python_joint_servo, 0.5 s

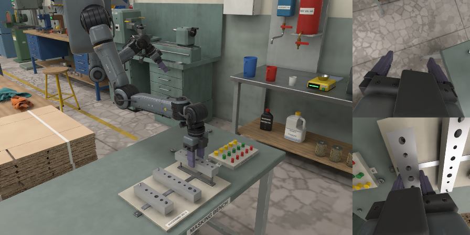R joints 12 15 46 76 16 -95 -3, 353 -634 901, 0 0 -100, -87 -49 0, 42. L joints -9 -5 4 135 -45 -92 38, 430 202 1084, 56 0 -83, 0 -100 0, 94. Torso joints 577. Base. Camera 11 -1596 1526, 24 89 -39, 96 -27 -2
right.servo_j([0.208, 0.257, 0.804, 1.331, 0.279, -1.662, -0.051])
right.gripper.move(0.042)
left.servo_j([-0.162, -0.095, 0.072, 2.361, -0.784, -1.603, 0.669])
left.gripper.move(0.094)
torso.move(0.577)
base.move(0.000, 0.000, 0.000)

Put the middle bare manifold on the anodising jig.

right.servo_j([0.216, 0.256, 0.809, 1.302, 0.276, -1.635, -0.053])
right.gripper.move(0.028)
left.servo_j([-0.160, -0.092, 0.068, 2.359, -0.785, -1.602, 0.675])
